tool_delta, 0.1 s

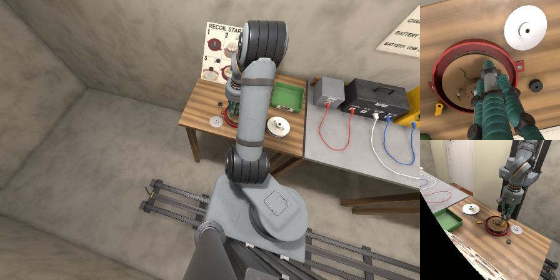R 117 690 488, 0 100 0, -98 0 -22, 20. Base. Camera 1561, 0 90 43, 100 0 0

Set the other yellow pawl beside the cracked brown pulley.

R500500502500500499500 B500500500
